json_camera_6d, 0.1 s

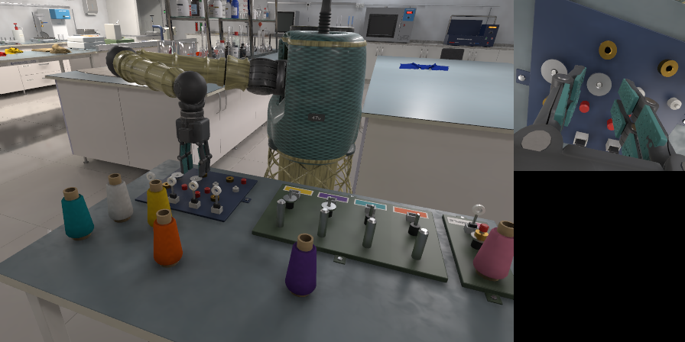R -182 -12 939, -3 90 42, 94 17 -30, 46. Camera 455, 3 -90 -43
{"arm": {"position": [-0.182, -0.012, 0.939], "rotation": [0.345, -0.391, 0.854, 0.938, 0.169, -0.302], "gripper": 0.046}}

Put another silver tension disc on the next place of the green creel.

{"arm": {"position": [-0.181, 0.000, 0.944], "rotation": [0.344, -0.391, 0.854, 0.938, 0.168, -0.302], "gripper": 0.046}}
